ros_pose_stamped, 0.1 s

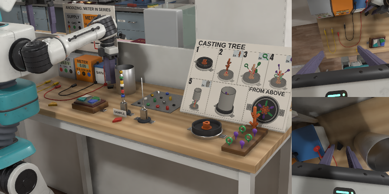R 582 -83 42, 0 0 -100, -42 -91 0, 44. L 415 148 299, 0 0 -100, 0 -100 0, 128. Base. Camera -844 -1363 658, 75 57 -35, 58 -81 -6
right_pose: {position: {x: 0.5818, y: -0.0833, z: 0.0420}, orientation: {x: -0.976, y: 0.217, z: 0.000, w: 0.002}}
right_gripper: {position: 0.0441}
left_pose: {position: {x: 0.4150, y: 0.1479, z: 0.2993}, orientation: {x: -1.000, y: 0.000, z: -0.001, w: 0.000}}
left_gripper: {position: 0.1280}
base: {forward: 0.0000, left: 0.0000, turn_left: 0.000}

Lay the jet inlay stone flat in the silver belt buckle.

right_pose: {position: {x: 0.5815, y: -0.0833, z: 0.0289}, orientation: {x: -0.976, y: 0.217, z: 0.000, w: 0.001}}
left_pose: {position: {x: 0.4151, y: 0.1478, z: 0.2992}, orientation: {x: -1.000, y: 0.000, z: -0.001, w: 0.000}}
